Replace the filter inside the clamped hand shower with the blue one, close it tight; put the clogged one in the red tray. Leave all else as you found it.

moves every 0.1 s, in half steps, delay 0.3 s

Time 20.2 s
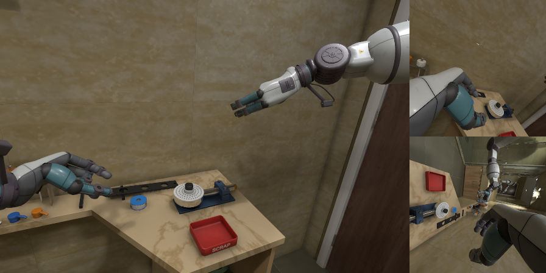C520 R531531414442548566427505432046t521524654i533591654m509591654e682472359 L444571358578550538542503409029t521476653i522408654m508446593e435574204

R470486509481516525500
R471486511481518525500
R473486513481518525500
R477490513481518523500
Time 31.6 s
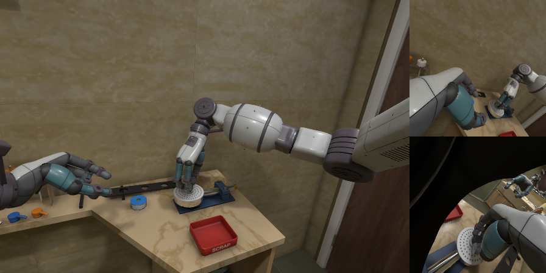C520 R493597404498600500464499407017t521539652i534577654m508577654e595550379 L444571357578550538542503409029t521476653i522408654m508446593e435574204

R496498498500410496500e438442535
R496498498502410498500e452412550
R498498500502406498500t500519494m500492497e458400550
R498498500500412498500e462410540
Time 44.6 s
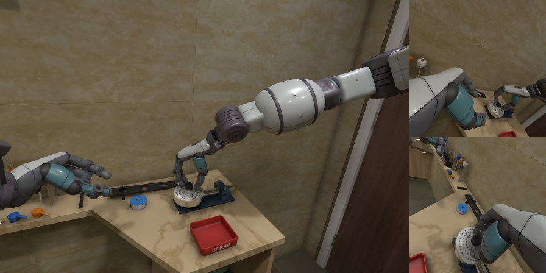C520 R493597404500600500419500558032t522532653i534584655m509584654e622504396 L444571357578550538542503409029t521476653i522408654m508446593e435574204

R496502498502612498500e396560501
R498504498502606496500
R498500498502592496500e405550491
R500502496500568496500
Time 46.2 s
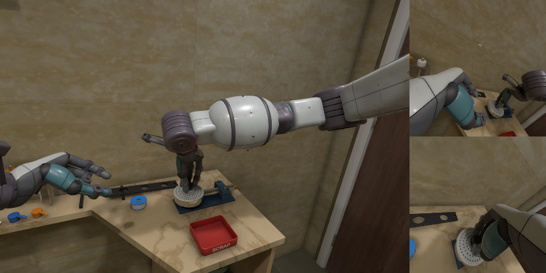C520 R492597403500600501537499593021t521537653i534578655m509579655e594525394 L444571357578550538542503409029t521476653i522408654m508446593e435574204

R502498500500444500500t502521493
R502498500498416500500t501521493i498488496m500490496e579450510
R502498500498396500500i498489497
R504498500498390502500m500490497e600438499
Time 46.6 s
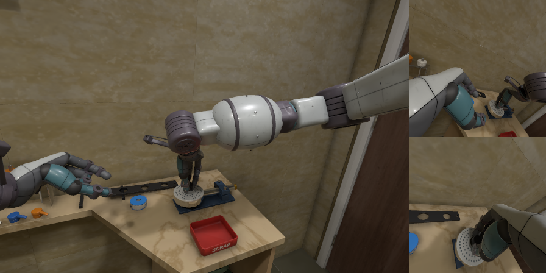C520 R492597403500600501526499596018t522538653i533577655m509578654e597523395 L443571357578550538542503409029t521476653i522408654m508446593e435574204

R504498500498392502500
R502500502498400502500e568442499
R502500502498410502500
R502498502496424502500
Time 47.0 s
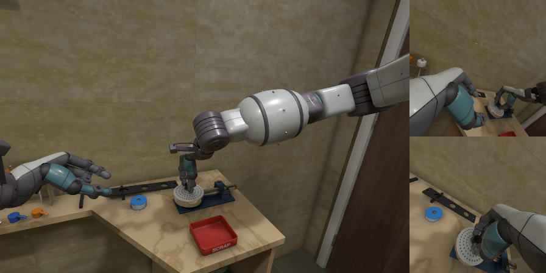C520 R492597403501600501457500590018t522539652i534577655m509577654e614511396 L444571357578550538542503409029t521476653i522408654m508446593e435574204

R502500502496440502500e504448510
R502500502498448502500
R500500502498450500500
R500500502498452500500
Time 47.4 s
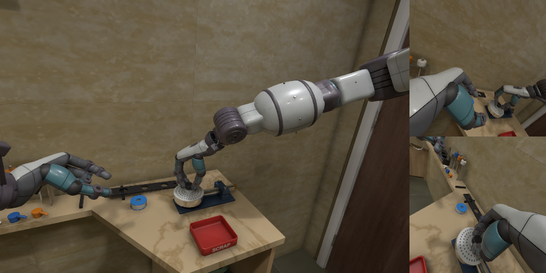C520 R493597403501600501408500539017t522539652i534577655m508577654e623497398 L444571357578550538542503409029t521476653i522408654m508446593e435574204

R500500502498456500500
R500500504498460500500
R500498504498462498500
R500500504498460498500t499520494
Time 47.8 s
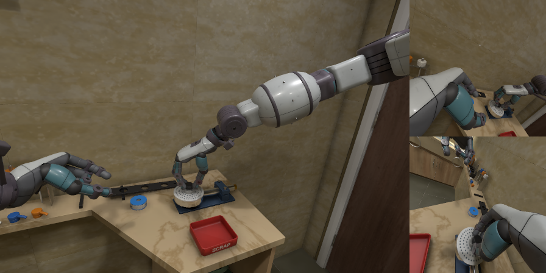C520 R493597404500600501400500508017t522539652i534577655m508577654e620490400 L444571357578550538542503409029t521476653i522408654m508446593e435574204

R500500504500458500500
R500500504500450500500
R498500502498438498500
R498500502498432498500
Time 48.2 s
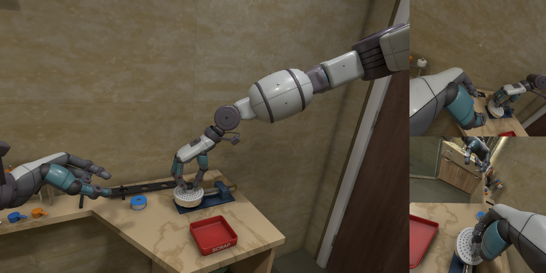C520 R493597404500600500403500474018t523539652i534577655m508577654e616491401 L443571357578550538542503409029t521476653i522408654m508446593e435574204

R498500504498418498500e432526507
R498500504500402498500
R496500502500392498500e386514510
R496500502500390498500
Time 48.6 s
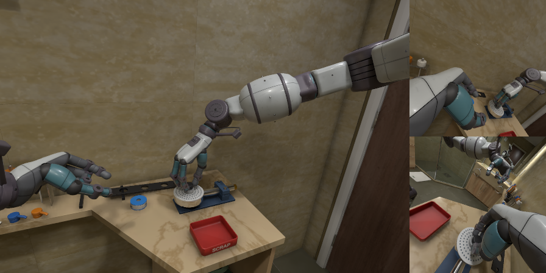C520 R493597404499600500421500439018t522539653i534577655m508578654e611497401 L444571357578550538542503409029t521476653i522408654m508446593e435574204

R496500500500388496500e378498502
R496500500500388496500
R496500498502390496500e394484495
R496500498502390496500 L500500500
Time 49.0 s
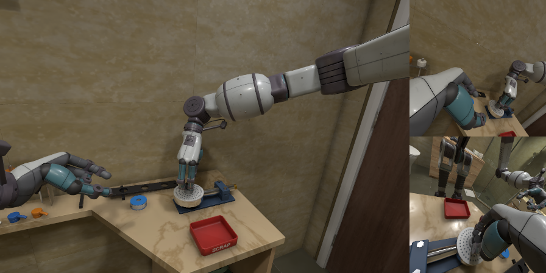C520 R492597404498600500485500401017t522540653i534577655m508578654e591501402 L444571357578550538542503409029t521476653i522408654m508446593e435574204

R496500498502400496500e428478494
R498500498502416496500
R498500498502446496500
R498500498502478498500
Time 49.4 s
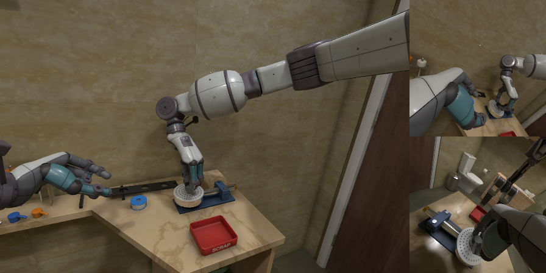C520 R492597404498600499562500422017t522539653i534577655m508578654e570498401 L444571357578550538542503409029t521476653i522408654m508446593e435574204

hold
hold
hold
hold
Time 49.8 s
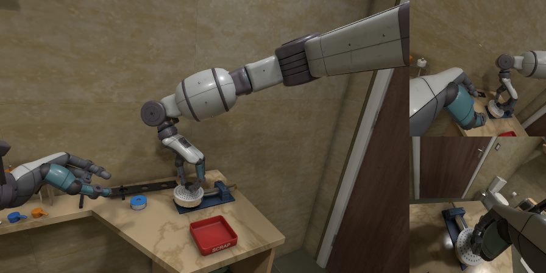C520 R492597404500600499589500453017t522539653i534577655m508578654e564495401 L444571357578550538542503409029t521476653i522408654m508446593e435574204

Rt499513496i499492497m500493497
R500500500500504500500t500503499i500498499m500498499
Rt500499500i500501500m500501500
R500500500500508500500
R500500500500522500500t500499500i499501500m500501500
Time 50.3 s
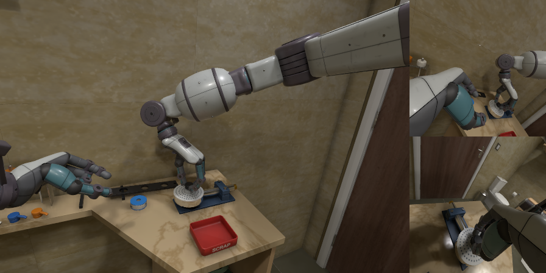C520 R492597404500600500588500452018t521539653i534577655m508578654e564495401 L444571357578550538542503409029t521476653i522408654m508446593e435574204

R500502500500542500500i499501500m500501500e514506501
R500502500500572500500t500497500i499503500m500503500
R502500502500598500500t500494500i500506500m500505500e558518505
R504500504500610500500t500495500i500506499m500504500
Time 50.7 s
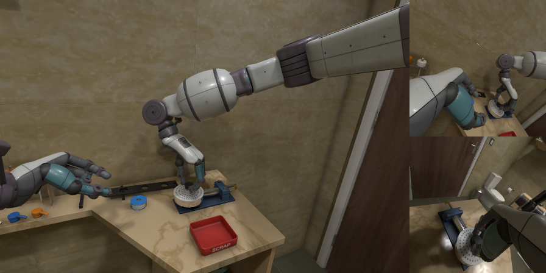C520 R492597404500600500582500442022t521537653i534579655m508580655e565496401 L443571357578550538542503409029t521476653i522408654m508446593e435574204

R504498504500612502500i500503500e598512505
R506500502498612504500
R506500500498612504500i500499500e620500500
R504500500500612504500m501500500
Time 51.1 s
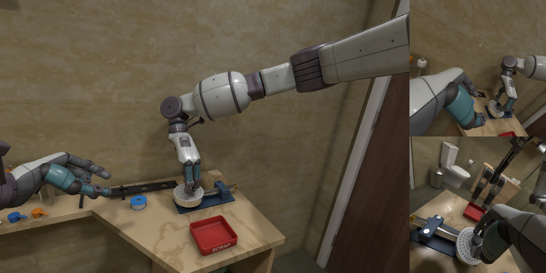C520 R492597404501600501523500403033t521532653i533585655m508584655e575500402 L443571357578550538542503409029t521476653i522408654m508446593e435574204

R502498500500610504500i500499500e616484490
R504496500498596504500
R502496500500582504500
R502502498500572504500e554466495
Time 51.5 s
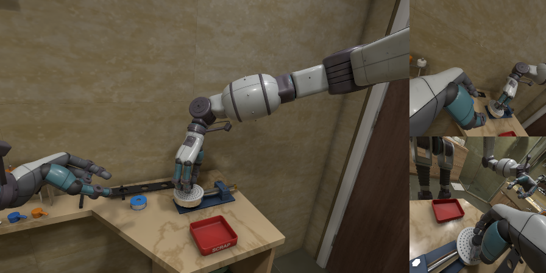C520 R492597404501600501444501417033t521532653i533585655m509584655e599500402 L444571357578550538542503409029t521476653i522408654m508446593e435574204

R500500498500558504500
R500498498502544502500e514456503
R500498498502536502500e502454504
R500498498500534502500
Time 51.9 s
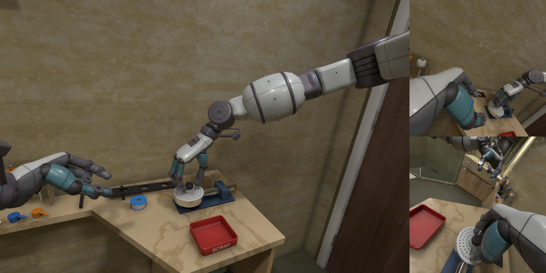C520 R493597404501600499405500468033t521531653i533584655m509584655e615492401 L444571357578550538542503409029t521476653i522408654m508446593e435574204

R502500498500534500500e490456504
R502502498500534500500
R500498498500536500500e510498500
R502500498500540500500
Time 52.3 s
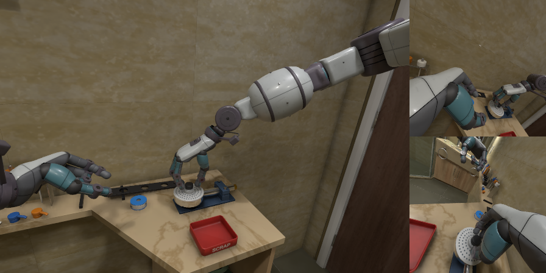C520 R493597404500600500400500494033t521531653i533584655m509584655e615482402 L444571357578550538542503409029t521476653i522408654m508446593e435574204

R500500498502542500500
R500498500502542502500
R500498502502542502500
R498500500500552500500e508546490
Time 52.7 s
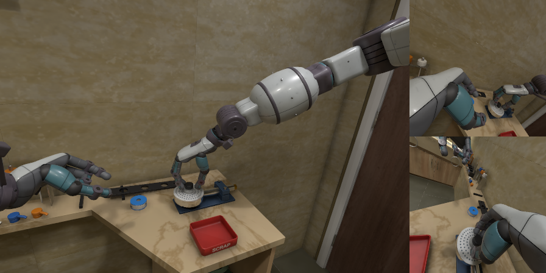C520 R493597403500600499402501518033t521531653i533584655m509584655e617484401 L443572357578550538542503409029t521476653i522408654m508446593e435574204

R498500498500570500500
R498500500502586500500e476556495
R498504498502598500500
R496500498502606500500e422558506
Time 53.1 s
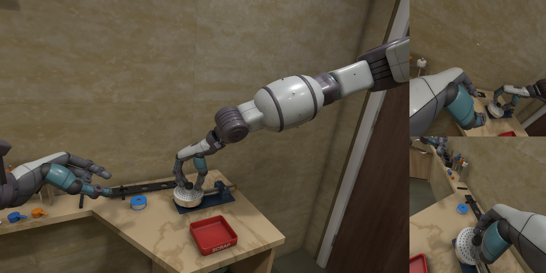C520 R493597404500600499415500552033t521531653i533584655m509584655e622495399 L444571357578550538542503409029t521476653i522408654m508446593e435574204

R498502498502612498500
R496502500502610496500e392556499
R496502498502598496500
R498500496502578496500e420540492
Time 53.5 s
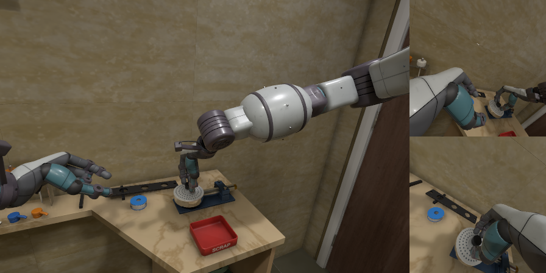C520 R492597404498600499483500599033t521531653i533584655m509584655e608510398 L444571357578550538542503409029t521476653i522408654m508446593e435574204

R502504494500546494500
R502502498500518496500
hold
hold
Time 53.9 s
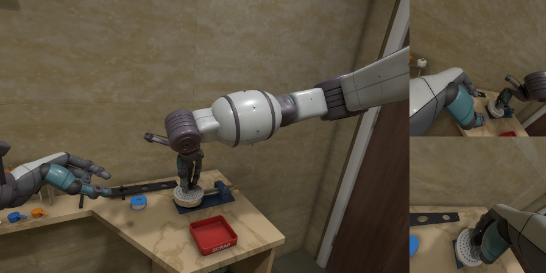C520 R492597403499600500537500593033t521531653i533584655m509584655e595518397 L443572357578550538542503409029t521476653i522408654m508446593e435574204

hold
hold
hold
R498502500
